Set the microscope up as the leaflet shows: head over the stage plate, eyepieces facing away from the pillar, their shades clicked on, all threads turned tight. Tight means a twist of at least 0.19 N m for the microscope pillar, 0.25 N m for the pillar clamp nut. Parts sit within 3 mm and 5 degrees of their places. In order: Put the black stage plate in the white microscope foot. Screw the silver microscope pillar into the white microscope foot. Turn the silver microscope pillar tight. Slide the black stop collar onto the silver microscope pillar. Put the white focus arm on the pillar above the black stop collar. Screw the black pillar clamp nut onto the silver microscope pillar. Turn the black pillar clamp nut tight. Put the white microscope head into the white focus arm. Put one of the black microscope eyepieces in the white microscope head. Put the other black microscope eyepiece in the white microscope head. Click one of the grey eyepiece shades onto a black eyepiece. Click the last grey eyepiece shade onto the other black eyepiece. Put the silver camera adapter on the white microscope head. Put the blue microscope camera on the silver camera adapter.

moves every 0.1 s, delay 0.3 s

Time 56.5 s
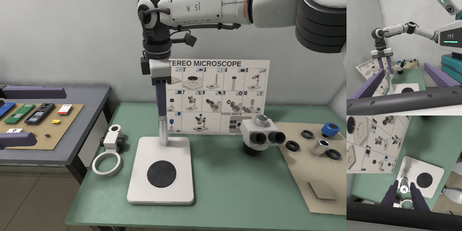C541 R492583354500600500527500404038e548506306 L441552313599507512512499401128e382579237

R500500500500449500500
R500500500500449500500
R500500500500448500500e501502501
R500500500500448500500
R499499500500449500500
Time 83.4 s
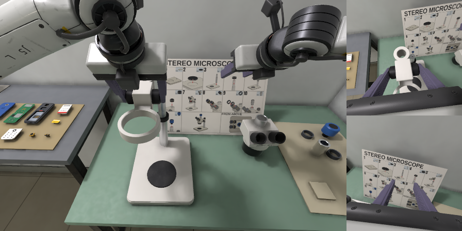C541 R548561372492564576599500510060e620520284 L482563340501587550600500499086e414530285

L501498499
hold
L500498499
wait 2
L506499502
L514500505
L521501507
L523504508
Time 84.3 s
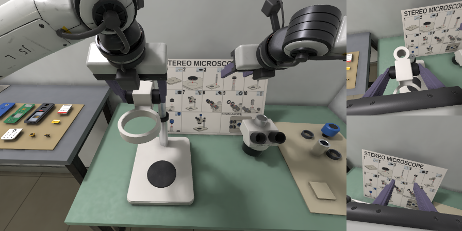C541 R548561372492564576599500510060e620520284 L482563340500587549600500499086e415530285

L516508506501500500500
L506511502
L500511500
L499508499
L500505499
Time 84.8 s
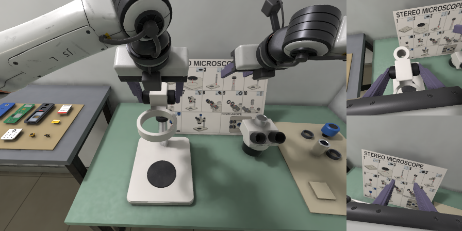C541 R548561372492564576599500510060e620520284 L491567343500587550600500500086e423530288

L500503499
hold
hold
hold
L500504500
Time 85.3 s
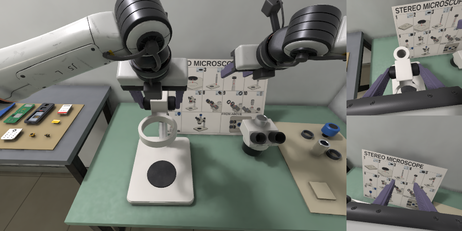C541 R548561372492564576599500510060e620520284 L492571343500587550600500499086e422533288

L500510499
L500517499
L500519499
L500519499
L500514499
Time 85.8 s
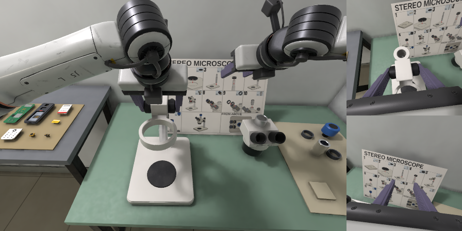C541 R548561372492564576599500510060e620520284 L491574343500587550600500499086e422534288

L500509499
L500505499
hold
hold
hold
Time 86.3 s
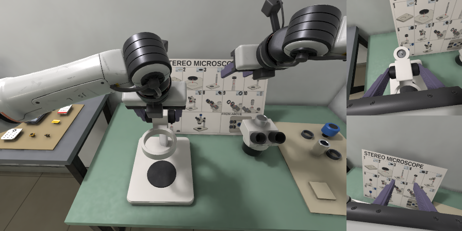C541 R548561372492564576599500510060e620520284 L491583343500587550600500499086e421539288

L500499500500500500517
hold
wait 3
L500501499
R504501500499500500500 L500498497
R512503501498499499500 L499491494
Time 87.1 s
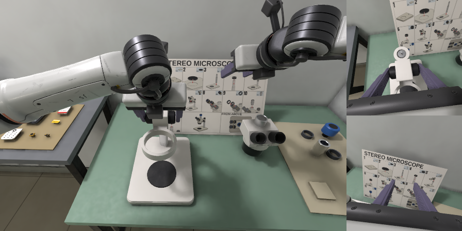C541 R548561372492564576599500510060e620520284 L491583344500587550600500499100e421540288

R524506502496497498500 L497478490501501500500
R537509501494495497500 L494465487503505499500
R546512500493494496500 L488458487505509498500
R550513499492493496500 L482456488507513498500
R551515498491493496500 L475461490508515498500
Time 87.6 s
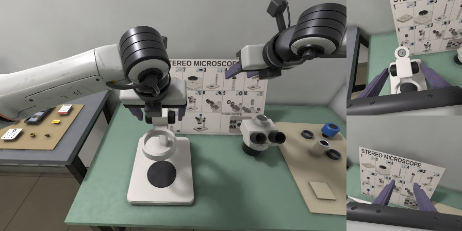C541 R554563372491567574599499512060e622521282 L491579341501586550600500499103e420538288

R551515496492493496500 L468469490509516497500
R551516494492493496500 L463481489509517497500
R551516492492493495500 L458495489509516497500
R550518490491493495500 L458507491509516497500
R549519488491493495500 L460514492508515497500
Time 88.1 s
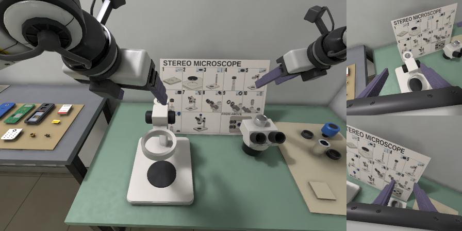C541 R580570371488578562597495525060e631529269 L480557334518578560597497475103e400533278

R549519486492493495500 L467513493507513498500
R549519484492493496500 L476507495505509499500
R549520483492493496500 L486503498503505499500
R547521481491493495500 L494501500
R546522478491493495500
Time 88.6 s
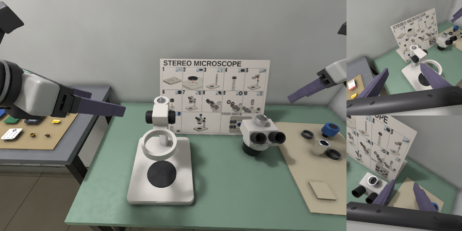C541 R608580366487587547592492539060e635533262 L459560329540566564585499448103e374545248

R545522477492493495500 L500500500
R543523474492493495500
R541524472491493495500
R539524469491494495500
R537524467492494496500
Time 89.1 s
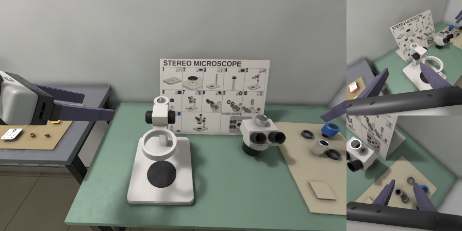C541 R633591355489594531585493553060e636535259 L455561329543564563583500444103e372546242

R535525463492493496500
R531526461492493495500
R527525459492493495500
R522524458492493496500e503508483
R516520464493495496500e502509485 Le500498499
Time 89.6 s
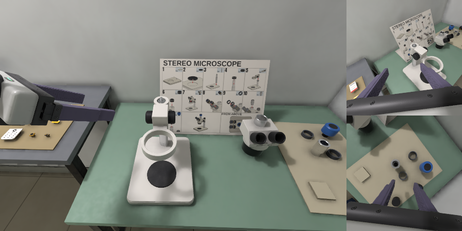C541 R654605337493599515577496564060e637537256 L455561329543564563583500444103e372546242

R509514474495497497500
R503507486497498499500
R502504493
hold
hold
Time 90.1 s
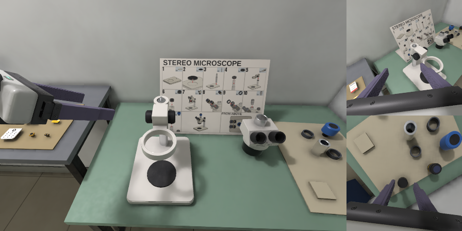C541 R665616318499600502569499572060e638540247 L455560329543564564583500444103e371545242

R500507501500499499500
R500515502
R500520502
R500521500
R500517500500500500500
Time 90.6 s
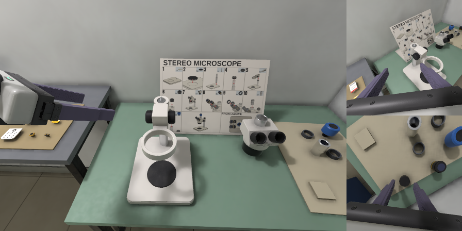C541 R665618316500600500568500573060e639540247 L455560329543564563583500444103e372545242

R500512500
R500506500
hold
R500500500
R500500500500500500460
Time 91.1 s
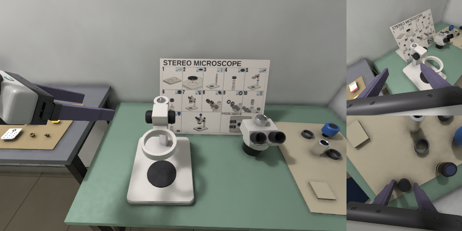C541 R665627317500600500568500573060e638540250 L455560329543564563583500444103e371545242

R500500500500500500460
R500500500500500500460
hold
R500500500500500500460
R500500500500500500490
R500500500500500500490
R500500500500500500490
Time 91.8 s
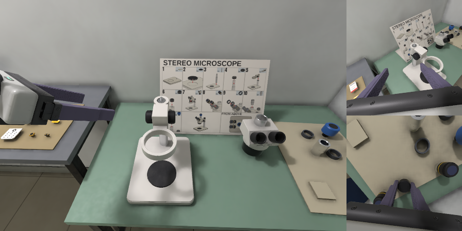C541 R665628317500600500568500573038e638540250 L455560329543564563583500444103e371545242

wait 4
R500492500
R498483502
R490474510500499500500
R482468518499497500500
R474465524499493500500
R468467527500490500500
R464469527500487500500
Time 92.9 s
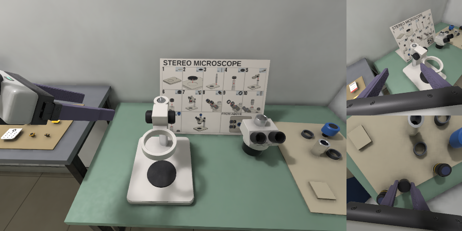C541 R664621318500600500567500574038e638540249 L455560329543564563583500444103e371545242

R462470526500484500500
R460472525500482500500
R459473524499481501500e492486523 Le500500501
R458474522499481501500
R458474522500481500500
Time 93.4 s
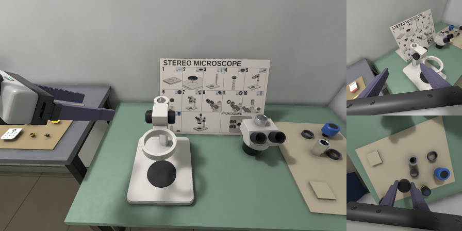C541 R646604332501600500551499586038e636536257 L455560329543564563583500444103e372545242

R456477519500481500500
R455478519500481501500
R454478517500481501500
R453479516500481500500
R452480515500481500500e482484523
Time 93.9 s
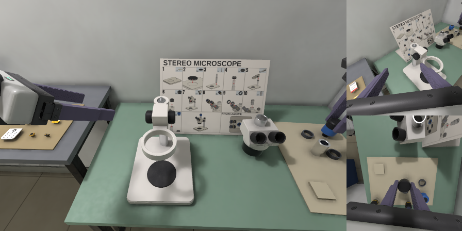C541 R623589344501600500517500599038e631529270 L455560329543564563583500444103e372545242

R452481514500481500500e480483523
R452481513500481501500
R450482511500481501500
R450483509500482501500
R449483508500481500500
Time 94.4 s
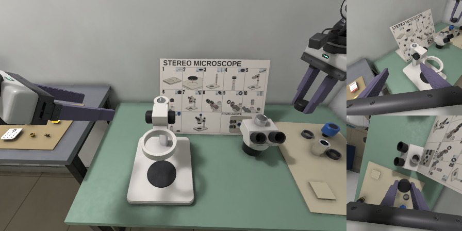C541 R600579352501600500484500599038e622521283 L455560329543564563583500444103e372545242

R449485507500481500500
R448486507500481500500
R448487505500481501500e468488518
R448487503500481501500e467488516
R448488503500481500500e465491515
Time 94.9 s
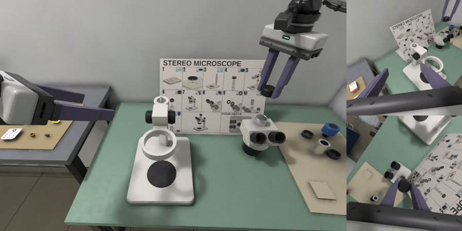C541 R569569357501600500447501585038e607515295 L455561329543564563583500444103e372545242

R448490501500481500500e464493514
R447492500500481501500e463494512
R447492499500481501500
R446494497500481500500
R446496496501482500500
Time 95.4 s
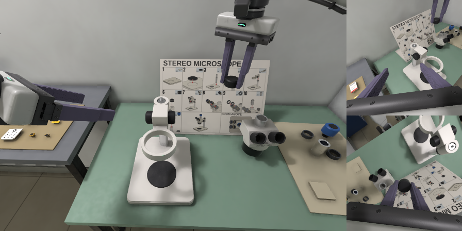C541 R541563359501600499420501560038e588510304 L455561329543564563583500444103e372545242

R447498495501482501500
R448500494500481501500
R450505492500481500500
R454510491501483500500
R468514494501487501500
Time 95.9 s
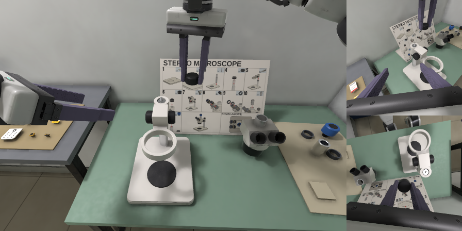C541 R511560357501600500404501529038e565508308 L455561329543564563583500444103e372545242

R483514497500491501500
R494508499
R499502500
hold
hold
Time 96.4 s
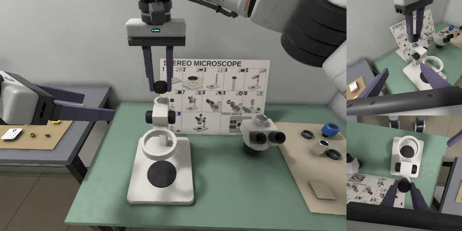C541 R491565353501600500400501501038e549512308 L455561329543564563583500444103e372545242

R502506501
R503513501
R502515501
R501512500
R500509500
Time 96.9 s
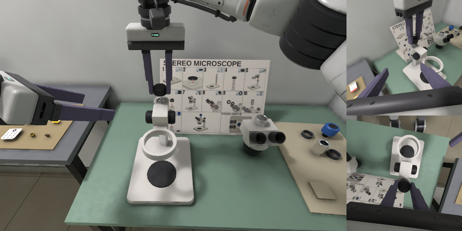C541 R491567353501600500400501500038e550512309 L455561329543564563583500444103e372545242

R500506500501504501500
R500503500501522500500
R500503500500541500500e500496499
R500503500500550500500
R500503500500551500500
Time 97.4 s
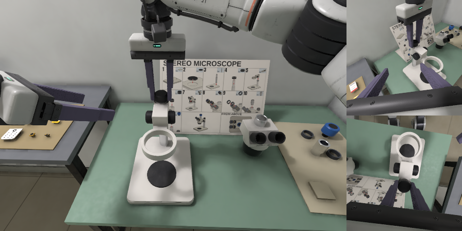C541 R492572354500600500400500507038e552515310 L455561329543564563583500444103e371545242

R500503500500551500500
R500503500500552500500
R500503500500552500500
R500503500500552500500e500494498
R500503500500552500500
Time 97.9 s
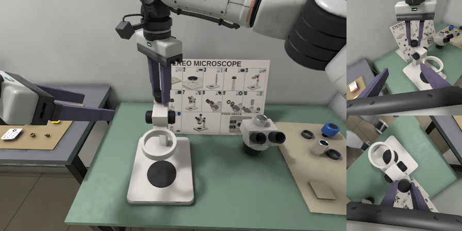C541 R492572354500600500437500578038e552513309 L455561329543564563583500444103e371545242

R500503500500552500500
R501503500500552500500
R500503500500552500500
R500503500500552500500
R500503500500552500500
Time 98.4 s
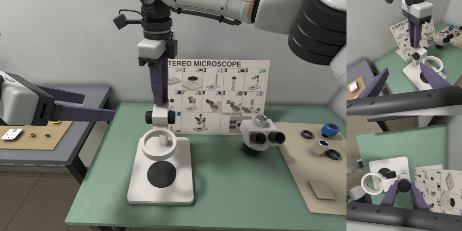C541 R492572354500600500538500593038e551510308 L455561329543564563583500444103e371545242

R500503500500552500500
R500503500500552500500e498492496
R500503500500551500500
R500503500500552500500
R500503500500552500500
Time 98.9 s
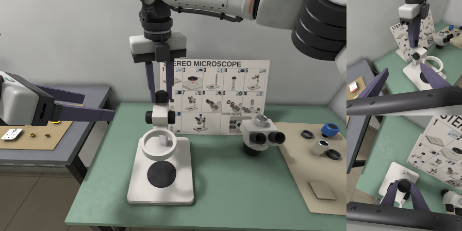C541 R492572354500600500595500531038e551508307 L455561329543564563583500444103e371545242

R500503499500552500500
R500503500500552500500
R500503500500552500500
R500503500500552500500
R500503500500551500500
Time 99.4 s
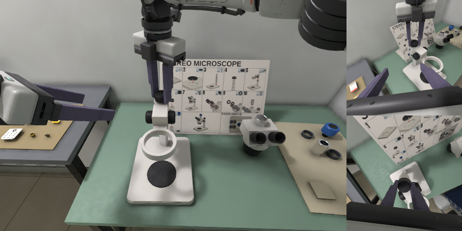C541 R492572354500600500579500439038e550505306 L455561329543564563583500444103e372545242

R500503500500551500500
R500503500500548500500
R500503500500531500500
hold
hold
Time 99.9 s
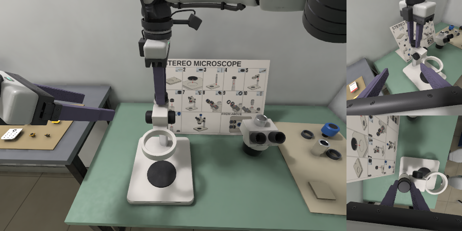C541 R492572354500600500487500401038e548502304 L455561329543564563583500444103e372545242

hold
R500503500500501500514
hold
hold
hold
hold
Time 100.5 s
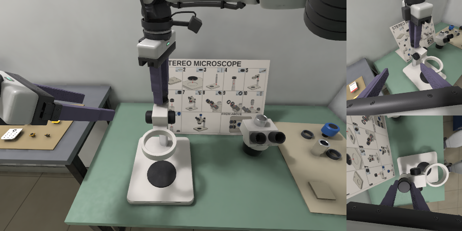C541 R492572354500600500469500405038e548501303 L455561329543564563583500444103e371545242

hold
R500500500500488500500
R500500500500466500500
R500500500500451500500e501503502
R500500500500447500500
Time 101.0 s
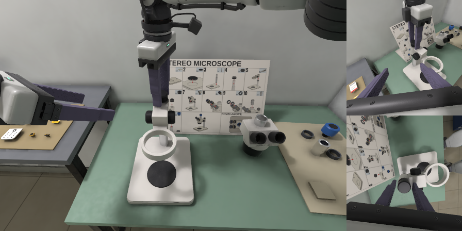C541 R492573354500600500468500405052e548501303 L455561329543564563583500444103e372545242

R500499500500446500500
R500500500500446500500
R500500500500447500500
R500500500500447500500
R500500500501446500500
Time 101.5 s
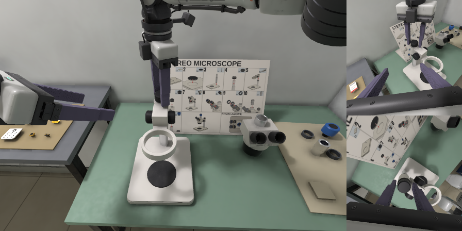C541 R492573353500600500549500413052e549503305 L455560329543564563583500444103e372545242

R500501500500446500500
R500500500500446500500
R499500500500447500500
R500500500500447500500
R500500500500446500500e500502501
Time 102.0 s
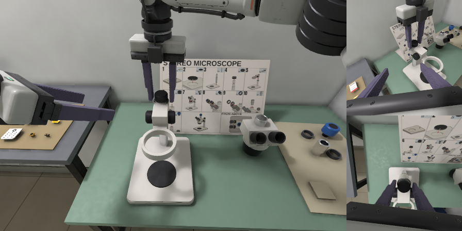C541 R492573353500600500600500496052e551507307 L455560329543564563583500444103e371545242

R500500500500446500500
R499500500500447500500
R500500500500447500500
R501500500500446500500
R500500500500446500500
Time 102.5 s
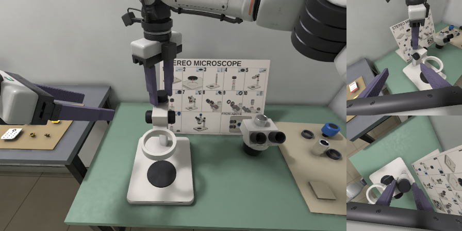C541 R492573353500600500556500583052e551509308 L455560329543564563583500444103e372545242

R500500500500447500500
R500500500500447500500
R500500500500446500500
R500500500500446500500
R500500500500447499500e499501500
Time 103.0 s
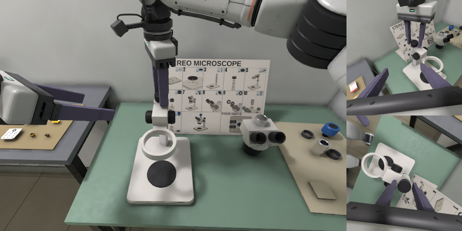C541 R492573353500600500460500592052e552512309 L455560329543564563583500444103e372545242

R500500500500447499500
R500500500500446500500
R500500500500446500500
R500500500500446500500
R500500500500458499500
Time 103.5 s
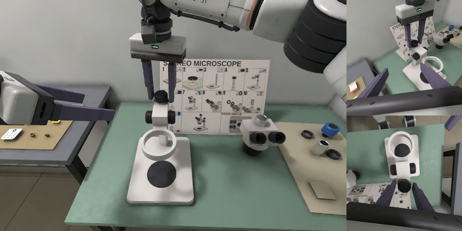C541 R492573353500600500403500525052e552514310 L455561329543564563583500444103e371545242

R500500500500480500500
hold
hold
R500500500500501499460
R500500500500500499460
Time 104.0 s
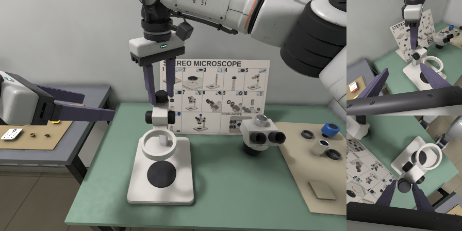C541 R492573353500600500420500440052e552516310 L455561329543564563583500444103e372545242

R500500500500500500460
hold
R500500500500500500461
hold
R500500500500513500500
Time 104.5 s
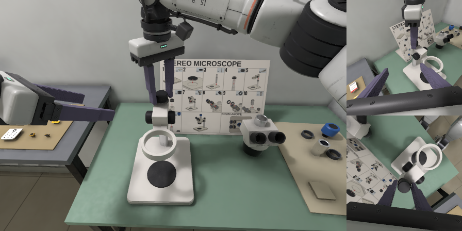C541 R492573353500600500420500440039e552516310 L455561329543564563583500444103e372545242

R500500500500535500500
R500500500500549500500
R500500500500554500500e501493497
R500500500500555500500
R500500500500555500500
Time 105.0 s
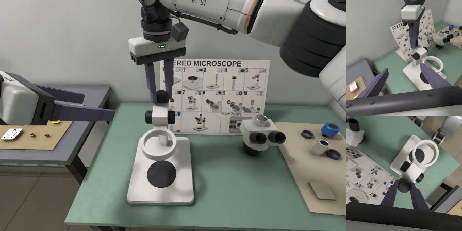C541 R492573353500600500408500461038e552516310 L455561329543564563583500444103e371545242

R500500500501555500500
R500500500501555500500
R500500500500555500500
R500500500500555500500
R500500500501555500500
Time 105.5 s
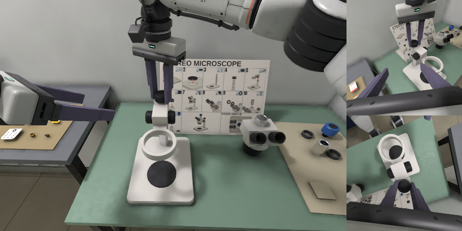C541 R492573353500600500419500559038e552513309 L455561329543564563583500444103e371545242

R501500500501555500500
R501500500500555500500
R501500500501554500500e500492497
R500500500501554500500
R500500500500555500500
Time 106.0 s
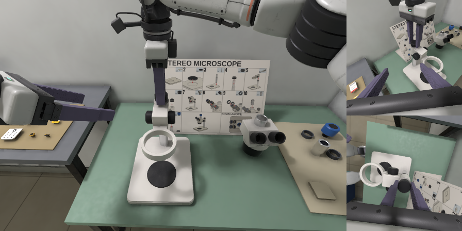C541 R492573353500600500499500600038e551512308 L455561329543564563583500444103e372545242

R500500500500555500500
R500500500500555500500
R500500500500555499500
R500500499500555499500
R500500499500555500500
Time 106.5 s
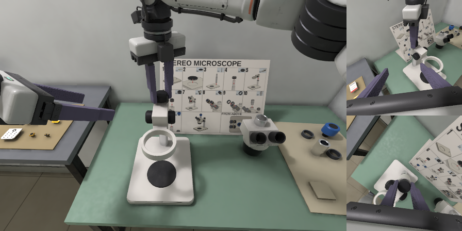C541 R492573354500600500590500543038e551508307 L455560329543564563583500444103e372545242

R500500499500555500500e497491496
R500500499500555499500
R500500500500555500500
R500500500500555500500
R500500500500555500500
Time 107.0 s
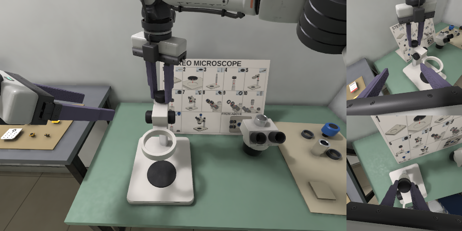C541 R492573354500600500583501444038e550505306 L455560329543564563583500444103e371545242

R500500500500555500500
R500500500500554500500
R500500500500542500500
R500500500500521500500
hold
